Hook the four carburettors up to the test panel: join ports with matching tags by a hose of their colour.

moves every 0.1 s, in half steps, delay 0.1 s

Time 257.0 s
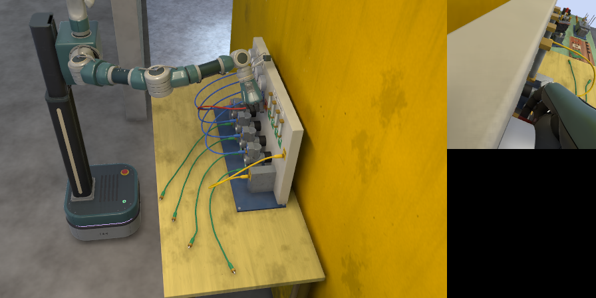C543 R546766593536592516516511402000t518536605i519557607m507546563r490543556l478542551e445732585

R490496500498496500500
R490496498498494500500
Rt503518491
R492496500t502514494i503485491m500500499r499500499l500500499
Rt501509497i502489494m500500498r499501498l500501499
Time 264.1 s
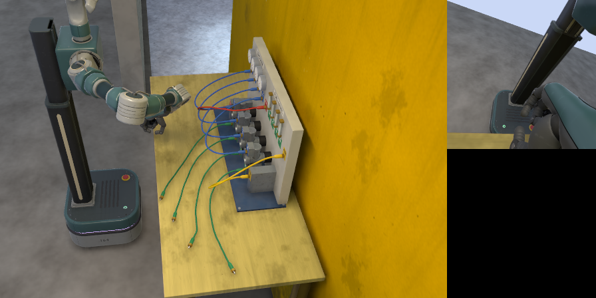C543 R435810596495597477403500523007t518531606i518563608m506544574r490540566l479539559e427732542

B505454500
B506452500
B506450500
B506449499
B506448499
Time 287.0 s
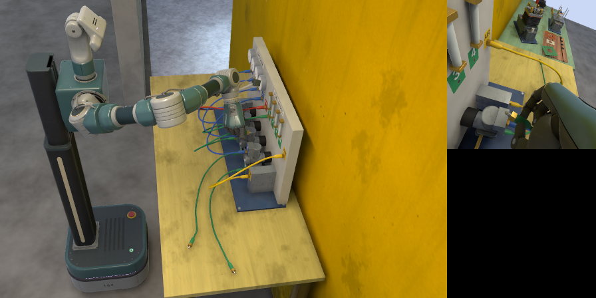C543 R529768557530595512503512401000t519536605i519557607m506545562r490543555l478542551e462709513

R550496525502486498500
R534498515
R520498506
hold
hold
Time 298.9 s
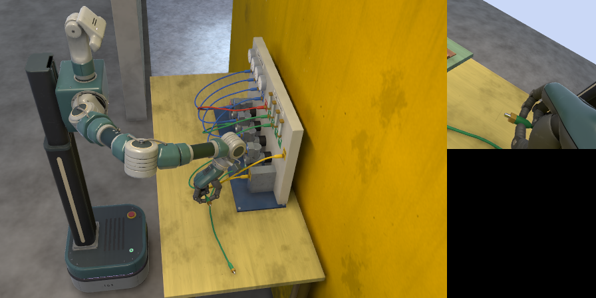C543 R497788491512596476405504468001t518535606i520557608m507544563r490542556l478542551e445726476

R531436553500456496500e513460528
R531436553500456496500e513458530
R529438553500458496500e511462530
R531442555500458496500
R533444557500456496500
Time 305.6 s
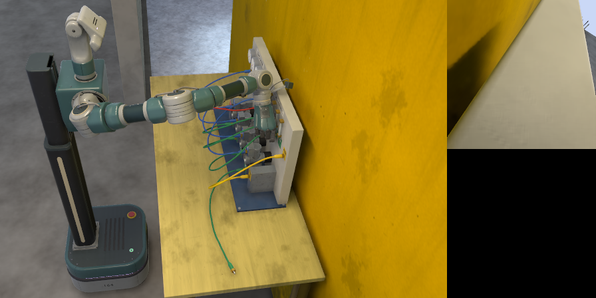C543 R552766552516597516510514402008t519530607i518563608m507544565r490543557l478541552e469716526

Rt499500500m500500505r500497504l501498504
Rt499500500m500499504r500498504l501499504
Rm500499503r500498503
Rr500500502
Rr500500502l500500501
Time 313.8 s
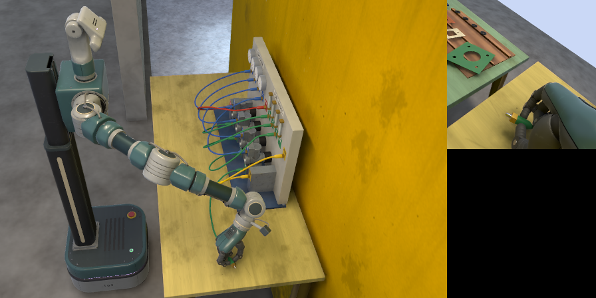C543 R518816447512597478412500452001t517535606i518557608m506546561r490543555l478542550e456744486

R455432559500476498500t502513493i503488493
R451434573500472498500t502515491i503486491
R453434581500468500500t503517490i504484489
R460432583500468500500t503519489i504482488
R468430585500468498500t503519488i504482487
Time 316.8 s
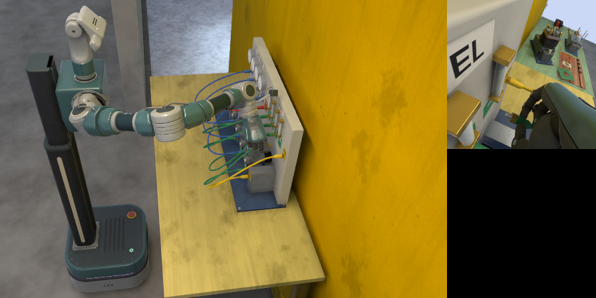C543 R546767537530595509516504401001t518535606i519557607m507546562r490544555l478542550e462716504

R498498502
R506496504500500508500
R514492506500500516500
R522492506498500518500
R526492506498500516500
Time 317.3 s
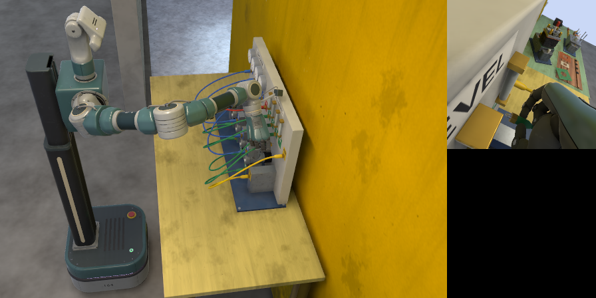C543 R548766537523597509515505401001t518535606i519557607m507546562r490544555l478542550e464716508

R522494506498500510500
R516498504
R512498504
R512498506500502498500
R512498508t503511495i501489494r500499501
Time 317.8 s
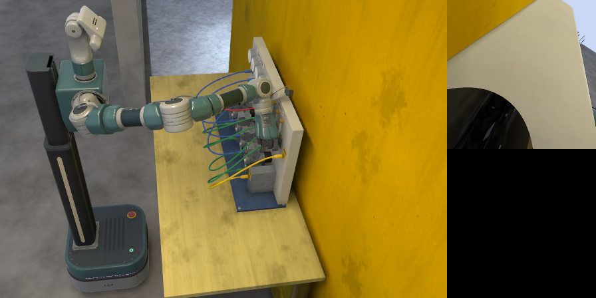C543 R553766538517598508515505401001t517536605i519557607m507546562r490544555l478542550e467718517

R508500510500502500500t504513493i502487492
R506498508t504515492i503486491
Rt505517490i504484489
Rt505518489i504482488
Rt505519488i505481487
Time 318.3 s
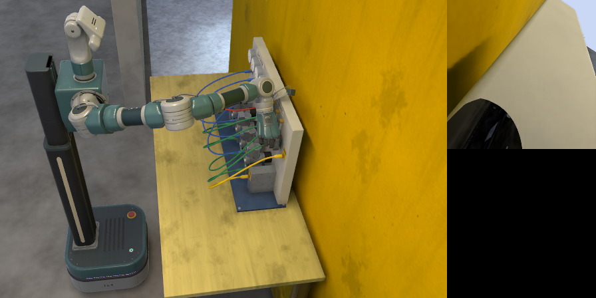C543 R554766539517598508513505401000t517536605i518557607m507546562r490543556l478542550e468719521

Ri504481487
R502498504
R506498504500502500500
R506498506
R506498506
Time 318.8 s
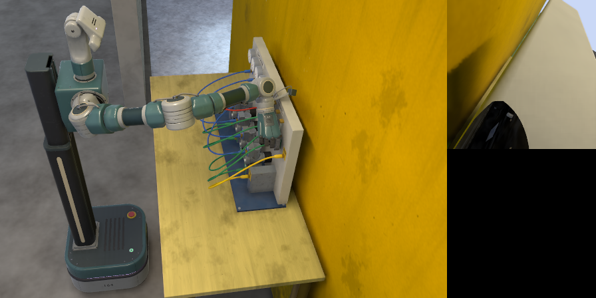C543 R555766539517598507512505401000t517536605i519557608m507546562r490543556l478542550e469719522

hold
hold
R506498506
hold
R502498502500496498500
R496498500
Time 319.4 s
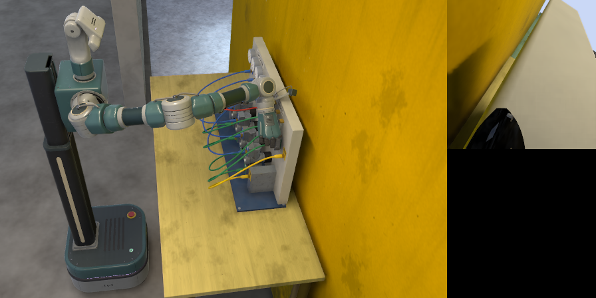C543 R555766539517598507512505401000t517536605i519557608m507546562r490543556l478542550e469719523

R494498500500496500500
hold
hold
R496498502
hold
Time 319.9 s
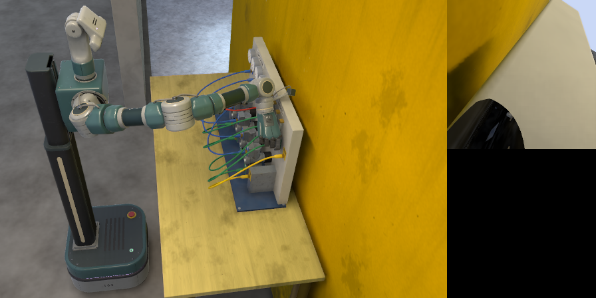C543 R554766539517598508515505401000t518536605i519557607m507546562r490543556l478542550e468718520

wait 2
Rt503516491i503484489
Rt501507497i501493496
Rt500499500i500500501
Rt500499500i500501500
R498500502t500498500i500502500
Rt500498499i500502499
Rt500496501i500503500
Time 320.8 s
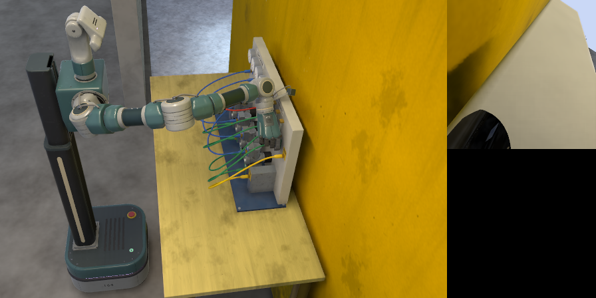C543 R554765538517598508515505401004t518534606i519559608m507546562r490543556l478542550e468718520

Rt500497500i500502500
Rt500499500i500502500m500499503r500499502l500499502
R496498502i499501500m500498507r500497503
Ri499501500m500498507r500498506l501498505
Rt500500501m500499507r500499504l501498506
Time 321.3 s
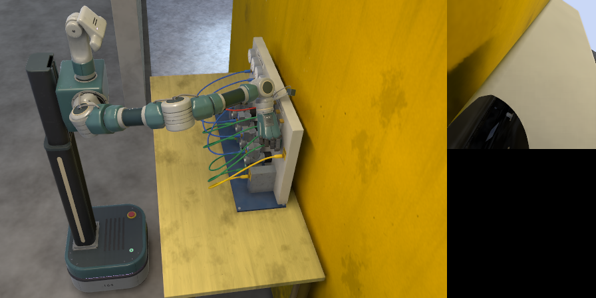C543 R554766538517598508515505401007t518531606i518562608m507544567r490541558l478541552e468718520

Rm500500505r500500503
Rr500500502l500500503
Rr500500502l500500502
Rr500500502
R496494502r500500502
R494490500m499500501r500500502
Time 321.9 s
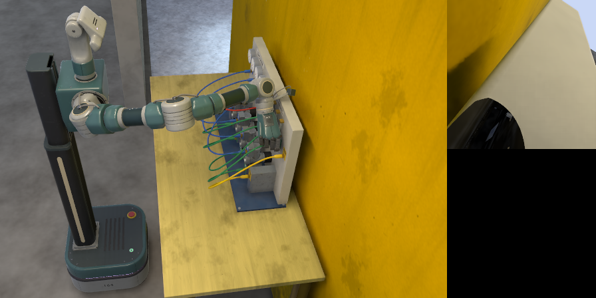C543 R554766538517598508515505401007t518531607i518563608m507543573r490540564l478540559e468718520

R488480500
R478472498
R462468497500498498500
R446466495500494498500t500498500i500502500
R430470497498484500500t499493501i499507500
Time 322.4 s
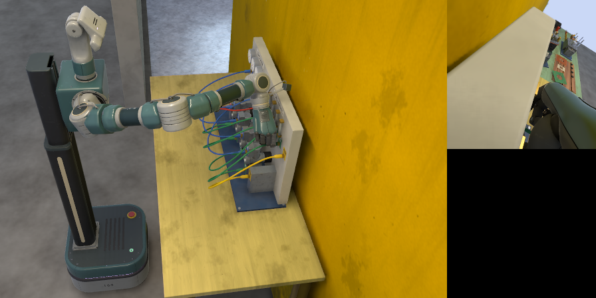C543 R549760538518598508516505401007t518531607i518563608m506543574r490540566l478540559e466715515

R418476501498474500500t498489500i498512500
R410482506500464498500t497486504i497515504
R406486508500456498500t497484510i498515510
R404488510498454498500i499510509
R406490512500452498500t498494506
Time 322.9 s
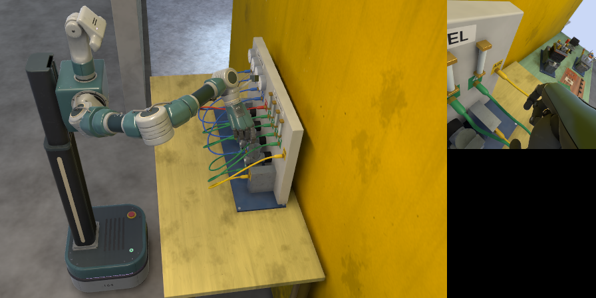C543 R526754538517598512545503411036t515512614i515583616m506543574r490540566l478540559e454710494

R406490512500452500500
R404488510500452500500t500499500e441512435
R406488512500452498500t502500499
R406488512500452498500
R406490510500452498500t501500500
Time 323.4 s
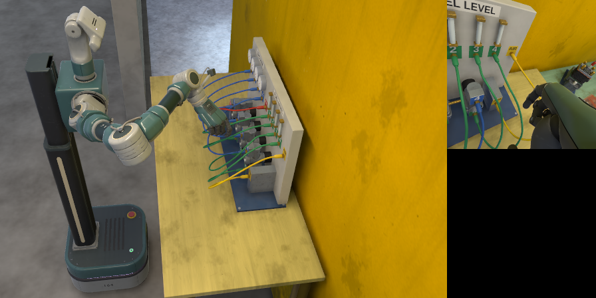C543 R501752541512598518579501439041t515508617i515585618m506543574r490540566l478540559e438712475

R406490510502452498500
R406490510502452500500
R408488512502452498500
R416490510502456498500
R428492509502462500500
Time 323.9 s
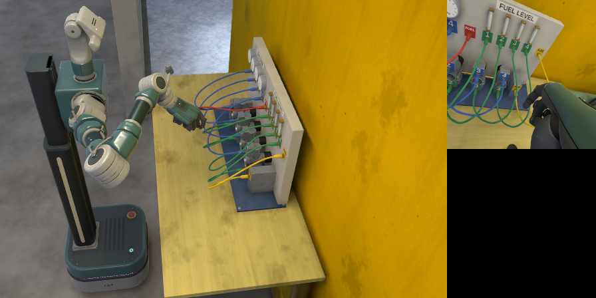C543 R475749544506597522598499480041t515508617i515585618m506543574r490540566l478540559e423722462

R446494509500472500500
R466494507500482500500
R482496504500490502500
hold
R498500502
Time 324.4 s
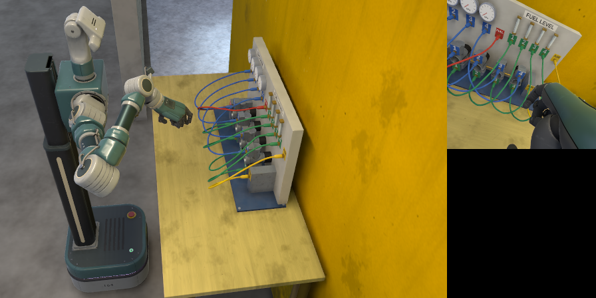C543 R465748545501597523600499499041t515508617i515585618m506543574r490540566l478540559e416728458

hold
hold
hold
hold
hold
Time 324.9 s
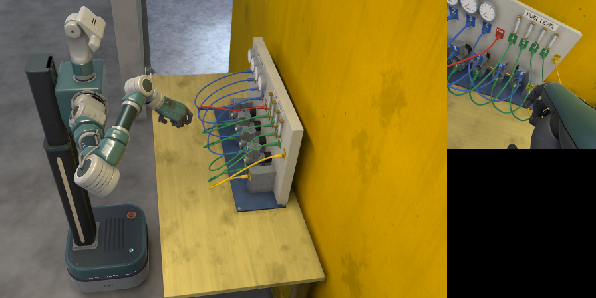C543 R465748545501597523600499499041t515508617i515585618m506543574r490540566l478540559e416728458

hold
hold
hold
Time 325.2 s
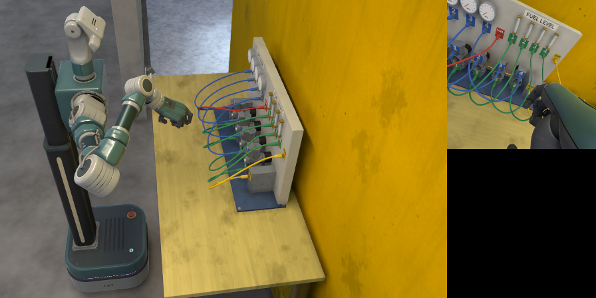C543 R465748545501597523600499499041t515508617i515585618m506543574r490540566l478540559e416728458

R498500502
done
